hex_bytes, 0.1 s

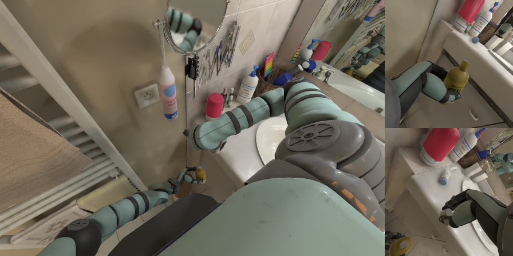R 109 569 298, 2 99 -12, 74 7 67, 12, tips 14 27 104, 20 50 105, 6 52 105. L 51 710 239, 96 29 -3, 5 -25 -97, 27, tips 13 -17 105, 18 -57 105, 4 -58 106. Camera 1457, 2 82 58, 100 -2 0

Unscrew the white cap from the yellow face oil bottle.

7DB8E28357D785E8B1FFA800800800800800800800800800800800800800800800D8C800800800800800800800800800
